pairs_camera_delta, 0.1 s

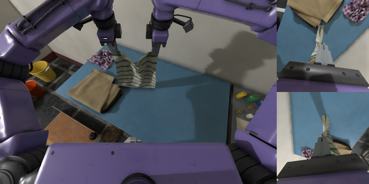R 73 -179 446, 0 35 94, -3 94 -35, 3. L -107 -185 448, 1 34 94, 3 -94 34, 3. Base. Head 0 60. Camera 1435, 0 -50 -87

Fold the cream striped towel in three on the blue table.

R: position x=+0 y=+0 z=+0 grip=+2 | L: position x=+0 y=+0 z=+0 rotation rx=+0.0 ry=+0.0 rz=-0.1 grip=-2 | base forward=+0 left=+0 turn_left=+0.0
